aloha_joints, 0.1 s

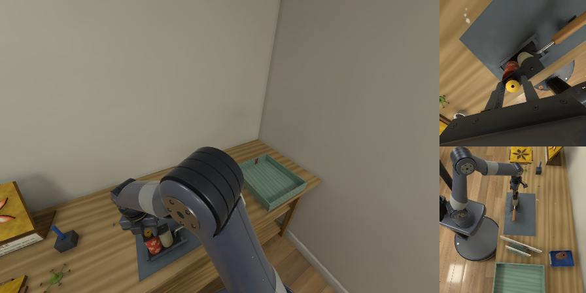R joints -47 32 86 0 62 -127, 367 328 955, 0 0 -100, -11 -99 0, 38. Torso joints 483. Base. Camera 27 134 1529, 81 -20 -55, -23 -97 0
[-0.818, 0.553, 1.507, 0.001, 1.082, -2.219, 0.35, 0.483, 0.000, 0.000, 0.000]

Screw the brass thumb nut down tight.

[-0.818, 0.554, 1.505, 0.000, 1.084, -2.302, 0.15, 0.483, 0.000, 0.000, 0.000]
